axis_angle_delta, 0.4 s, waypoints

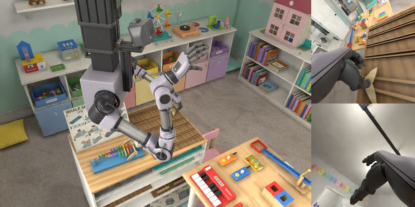R 461 -76 855, 87 49 4, -2 -3 100, 96, tips 15 -12 123, 26 105 124, 5 106 125, -16 106 122, -40 102 103. L 328 496 67, -6 5 -100, -95 30 7, 42, tips 15 -18 124, 23 -75 125, 5 -76 125, -11 -40 66, -27 -38 60. Base. Camera 431 -1056 1388, -13 76 -64, 98 18 2

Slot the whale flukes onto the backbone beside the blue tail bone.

right thumb: 0.0 0.0 0.0; index: 0.0 0.0 0.0; ring: 0.0 0.0 0.0
left position: -0.3 0.3 -0.3; rotation: -0.16 -0.25 0.96 13.8; gripper: 4.2; thumb: 0.0 0.0 0.0; index: 0.0 -0.1 0.0; middle: 0.0 0.0 0.0; ring: 0.0 0.0 0.0; little: 0.0 0.0 0.0
base: 0.0 0.0 0.0
